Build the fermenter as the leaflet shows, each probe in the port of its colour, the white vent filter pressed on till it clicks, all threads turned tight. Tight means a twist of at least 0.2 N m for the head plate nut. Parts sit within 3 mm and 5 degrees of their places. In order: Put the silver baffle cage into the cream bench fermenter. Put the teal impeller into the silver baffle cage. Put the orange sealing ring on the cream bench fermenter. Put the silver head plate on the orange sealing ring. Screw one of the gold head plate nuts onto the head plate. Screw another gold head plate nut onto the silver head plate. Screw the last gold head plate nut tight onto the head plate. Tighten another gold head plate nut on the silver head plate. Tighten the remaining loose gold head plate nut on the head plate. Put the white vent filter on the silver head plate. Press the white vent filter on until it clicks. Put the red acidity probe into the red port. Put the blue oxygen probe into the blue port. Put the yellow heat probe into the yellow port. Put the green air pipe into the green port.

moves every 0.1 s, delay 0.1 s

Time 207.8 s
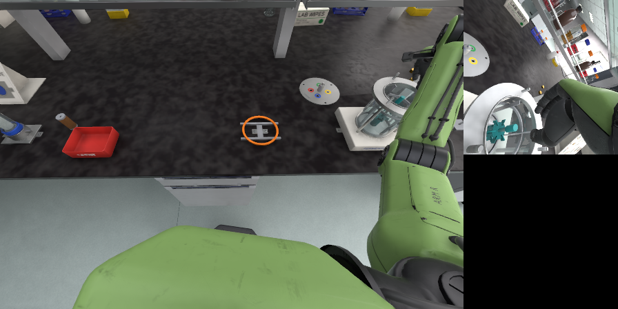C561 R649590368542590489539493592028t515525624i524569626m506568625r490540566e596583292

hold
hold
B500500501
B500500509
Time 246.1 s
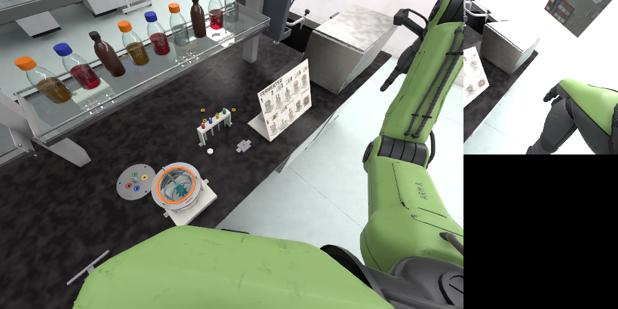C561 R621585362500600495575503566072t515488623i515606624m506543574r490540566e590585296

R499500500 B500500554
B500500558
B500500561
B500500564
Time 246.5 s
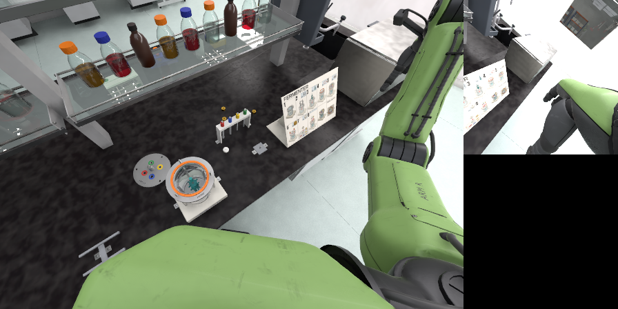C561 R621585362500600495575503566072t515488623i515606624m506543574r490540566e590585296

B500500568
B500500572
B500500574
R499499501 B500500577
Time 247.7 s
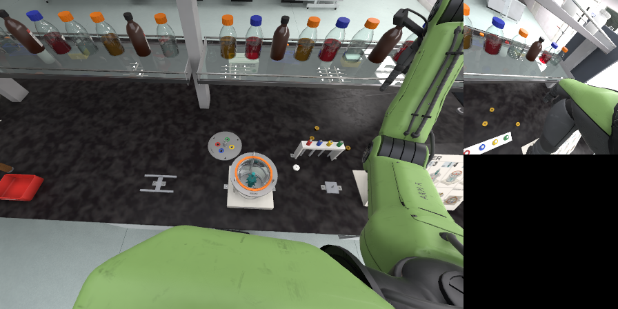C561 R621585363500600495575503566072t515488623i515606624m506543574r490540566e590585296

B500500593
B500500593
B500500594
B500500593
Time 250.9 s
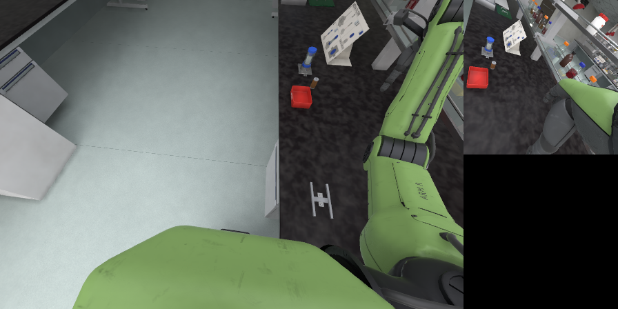C561 R621585362500600495575503566072t515488623i515606624m506543574r490540566e590585295

B500500509
hold
hold
hold
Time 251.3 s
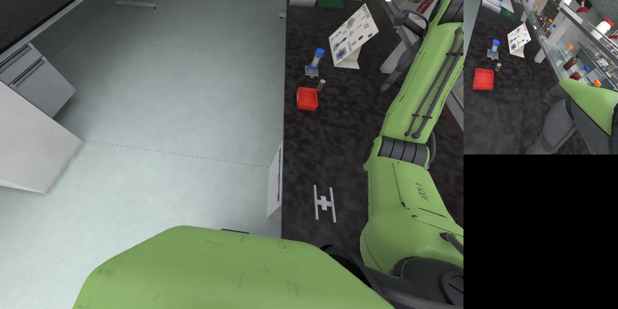C561 R621585362500600495575503566072t515488623i515606624m506543574r490540566e590585295

R500500500500500500500
hold
hold
hold
hold
hold
hold
hold
R499500500
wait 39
R502508495500502499500t500504501i500496501
R506517489500504498500t500516502i500484502
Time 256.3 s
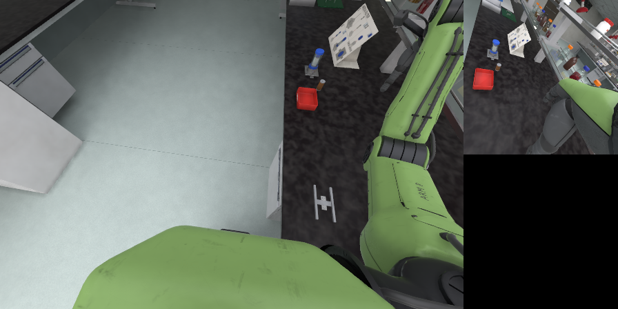C561 R621585362500600495575503566072t515488623i515606624m506543574r490540566e590585295

R510529482499506497500t500517502i500482502
R513536477499507496500t500514501i500486501
R514543472499508495500t500510500i500489500
R514545469499509495500t500511500i500489500
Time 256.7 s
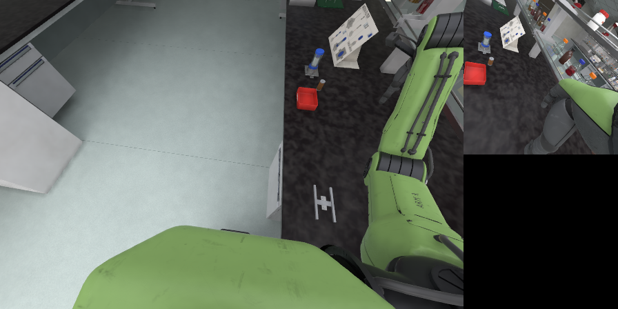C561 R625596356504600494580500560047t515504625i515588626m506543574r490540566e593594287

R514545467499509495500t500512500i500489500
R514544467499509495500t500510500i500490500
R514544466499509495500t500509500i500494500
R513544465499509496500t500499499i500496499
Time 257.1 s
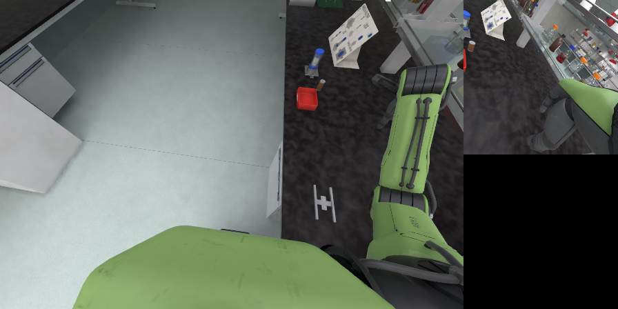C561 R631614343510599492587495550028t515516625i515576626m506543574r490540566e597604270

R513543463500508496500t501506498i501490498m500500498r500500498
R512542462500507496500t500501499i500497499m500501500r500499500
R512541461500507496500t500509499i500493499m500500499r500500499
R512540461500507497500t500500501i499505501m500500501r500500501
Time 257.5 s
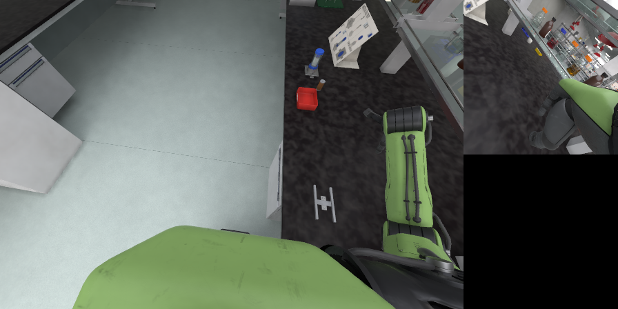C561 R637632328515598491591490540019t515522623i516567624m506543573r490540565e601610252

R512539460501507497500t500503500i500499500
R511538459501507497500t500497501i499505501
R511536458501506498500
R511536457501506498500
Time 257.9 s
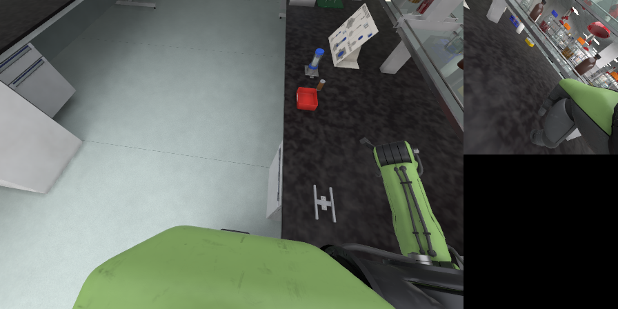C561 R642648311519598490594485530017t515524624i516569625m506543574r490540566e604609234

R511535456501506499500i500501500
R511533455501506499500
R512532453502505499500
R512530452502505500500
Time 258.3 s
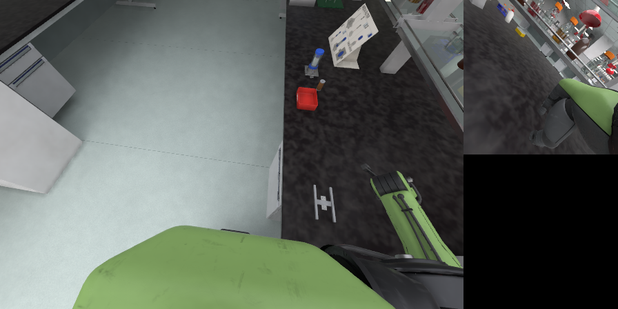C561 R646662294520598490596483522021t515522625i515572625m506543574r490540566e607605219

R511529451502505500500
R511527451502505501500
R511525450502505501500
R511523449502506502500
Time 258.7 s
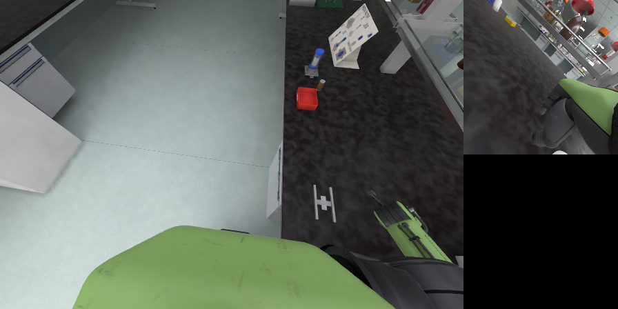C561 R651674274519598492597482515021t515522625i515572625m506543574r490540566e609597208

R510522447503506502500
R511520447503506503500
R511517446503506503500
R510515445502506504500
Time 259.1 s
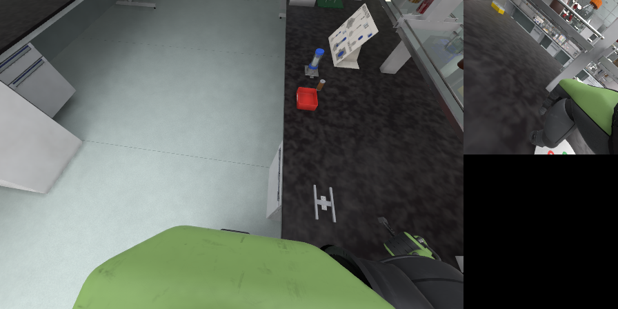C561 R656683252515599494599485506021t515522625i515572625m506543574r490540566e610590200

R510512444502506504500
R509511444502506504500
R508508445502507504500
R507506449502507504500
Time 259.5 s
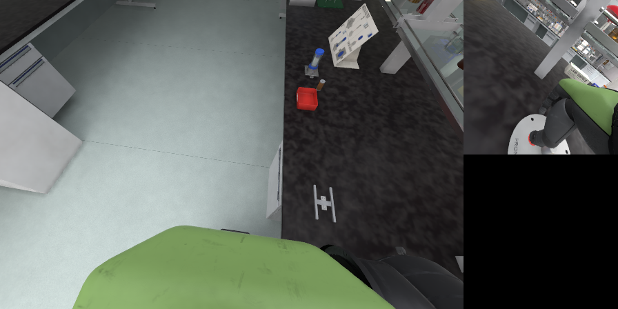C561 R660689230509600497600491497021t515522625i515572625m506543574r490540566e611583194

R506503458502505504500
R504501469502504503500
R502500483
hold
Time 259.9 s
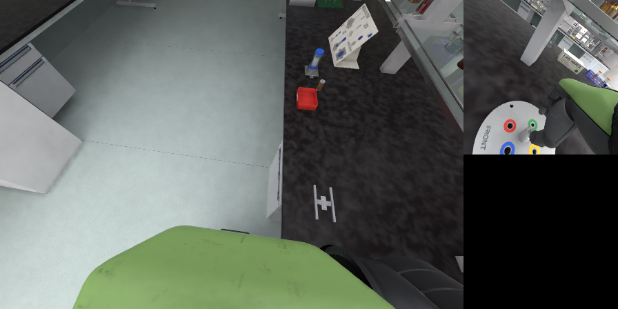C561 R662690213504600500599496489021t515522625i515572625m506543574r490540566e610579191

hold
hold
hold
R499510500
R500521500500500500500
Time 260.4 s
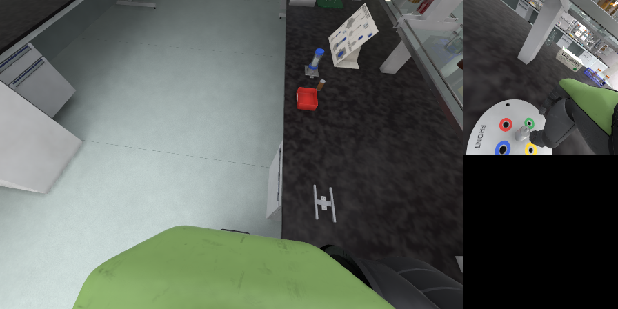C561 R663690211503600500599496489021t515522625i515572625m506543574r490540566e610579190

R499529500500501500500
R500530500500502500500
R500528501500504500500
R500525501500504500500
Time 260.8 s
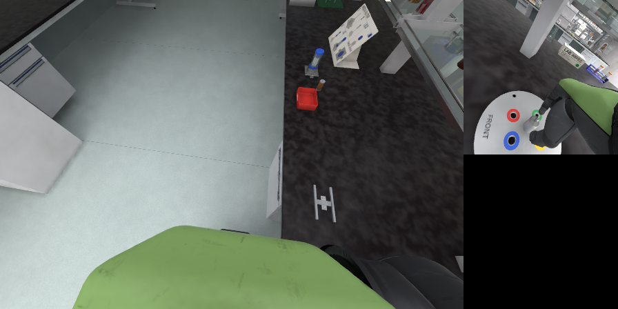C561 R662701211503600500599497487021t515522625i515573625m506543574r490540566e603592191

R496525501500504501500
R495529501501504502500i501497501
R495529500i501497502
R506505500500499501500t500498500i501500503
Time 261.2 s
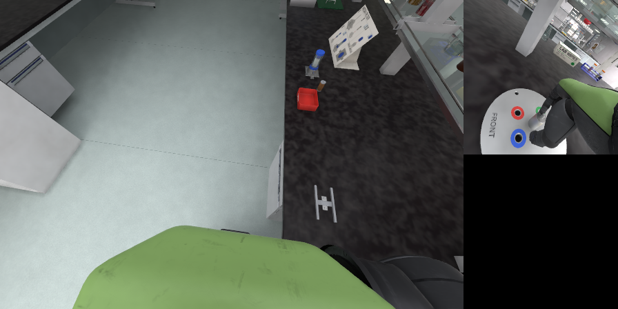C561 R668703211507600497598492481021t515522625i514573623m506543574r490540566e604599195

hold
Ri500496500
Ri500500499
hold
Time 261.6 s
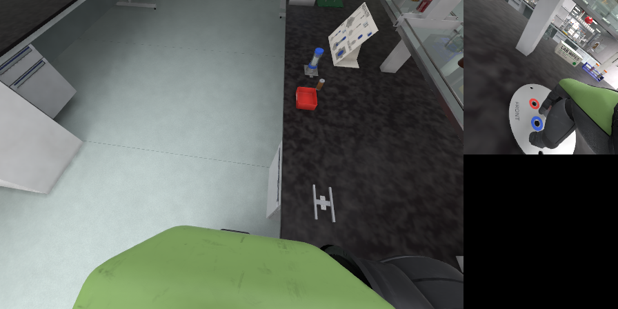C561 R665705211506600497598494482023t515520625i515573626m506543574r490540566e599599195

R501497503t500502500i500499499
R511495510501500498500
R520488518502500497500
R524479526502499495500
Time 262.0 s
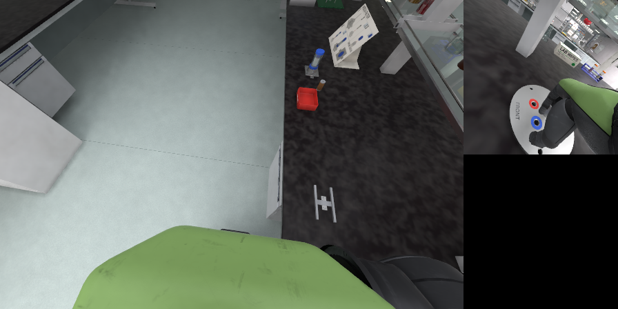C561 R667703212508600498598492482022t515521625i515572625m506543574r490540566e602598195

R526472532502498493500
R527469536502499493500
R528470537503499493500
R529470538503499493500
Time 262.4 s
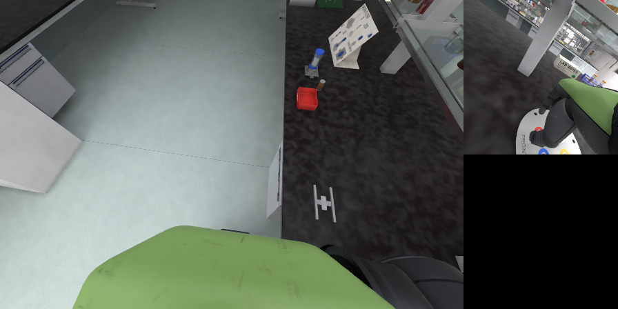C561 R678693225516599501597484483021t515522625i515572625m506543574r490540566e608594199

R527471539503500493500
R522471540503501493500
R515475536502502494500
R510480529501503495500
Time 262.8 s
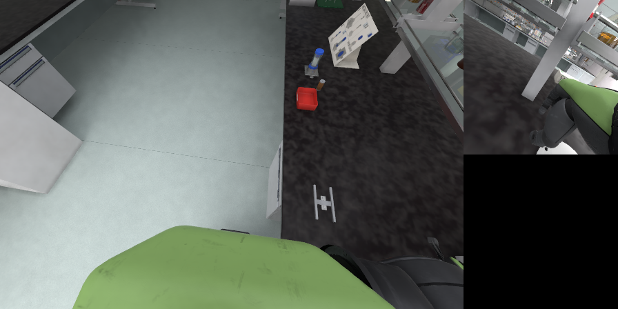C561 R688682241526596506595475482021t515522625i515572625m506543574r490540566e612591206

R506488519501502497500
R504494509
hold
hold
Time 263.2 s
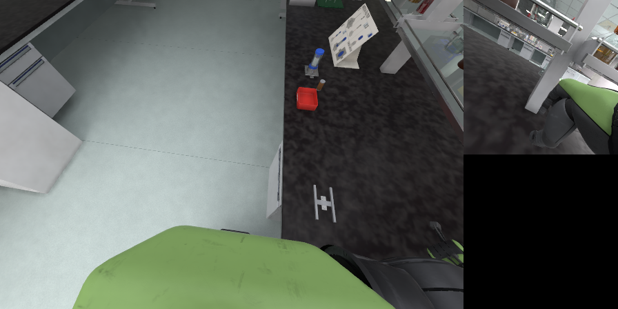C561 R692676249531595506593471480021t515522625i515572625m506543574r490540566e613592210

hold
hold
B500500499
B497500491
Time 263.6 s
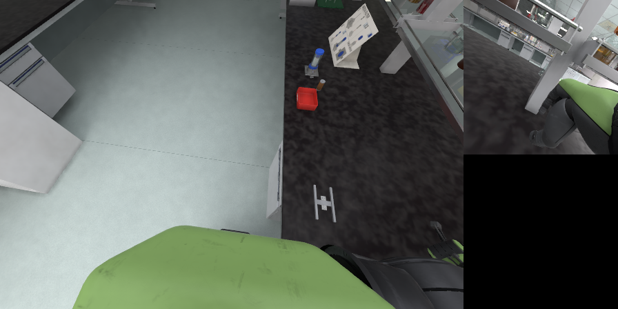C561 R692676249531595506594471480021t515522625i515572625m506543574r490540566e613592210

B493500477
R499499497 B487500460
R499499495 B482501446
R500499495 B479501434
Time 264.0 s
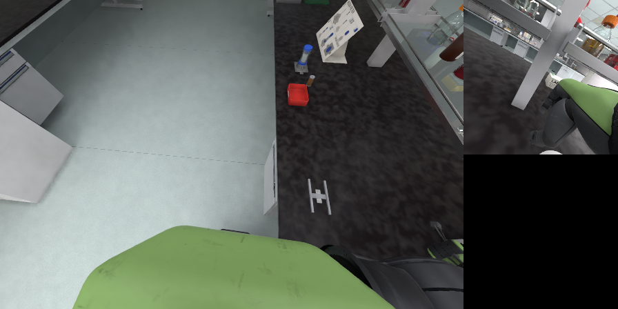C561 R692676248531595506593471480021t515522625i515572625m506543574r490540566e614592212

R500500497500501500500 B477502428
B476502426
B476502429
R499498500 B479501436
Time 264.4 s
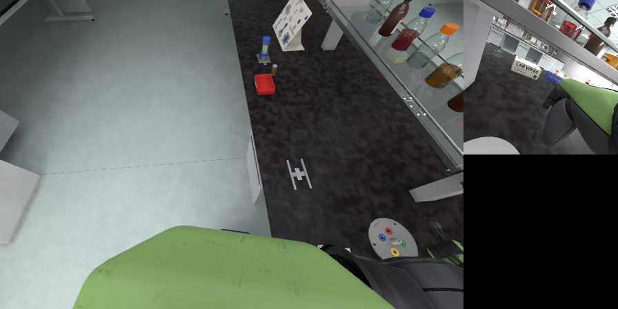C561 R692676248531595505593471479021t515522625i515572625m506543574r490540566e613592214

B482501446
R500499502 B487501459
B492500475
R499500504
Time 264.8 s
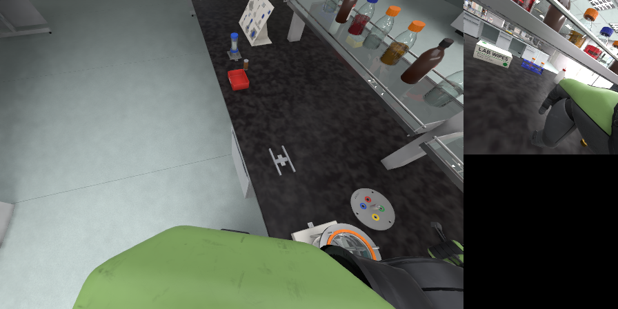C561 R692676249531595506593471479021t515522625i515572625m506543574r490540566e613592212

R499500505
hold
hold
hold
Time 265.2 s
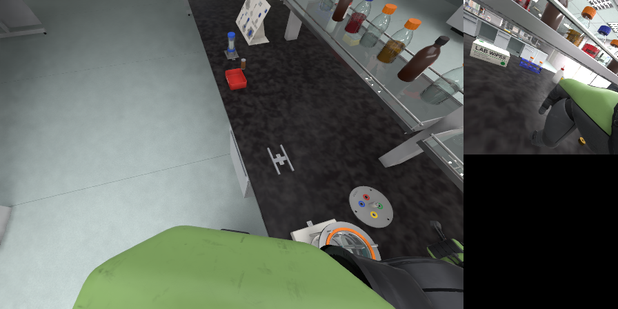C561 R692676249531595505593471479021t515522625i515572625m506543574r490540566e613592209

hold
R500503500e500503500
R500510501e500510500
R499518501e500518500
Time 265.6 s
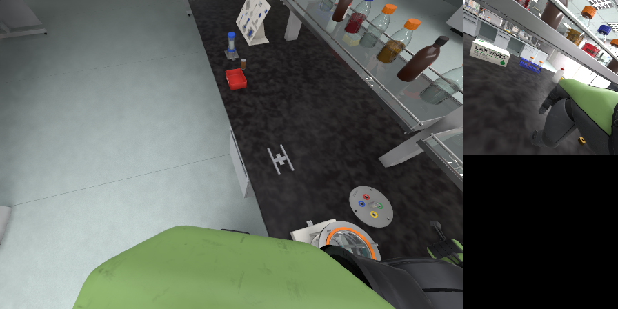C561 R692676249531595505593471479021t515522625i515572625m506543574r490540566e613592210

R500525500e499525501
R500530500e497529503
R500528500e498528502
R499525500e499524500
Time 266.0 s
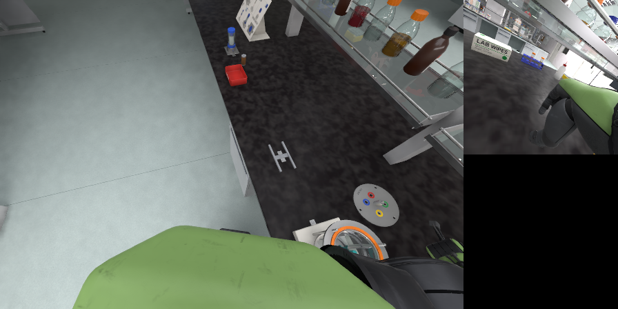C561 R692678249530595505594472479021t515522625i515572625m506543574r490540566e613592211

R499523500e500523500
R499523500e500523500
R500523500e500523500
R500519500e502519498
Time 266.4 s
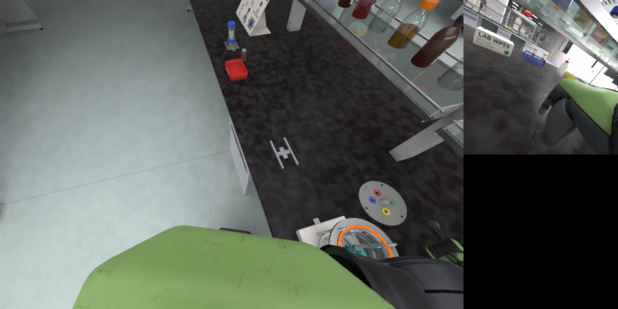C561 R692677249530595505593471479021t515522625i515572625m506543574r490540566e613592211

R500512500e502512498
hold
hold
hold
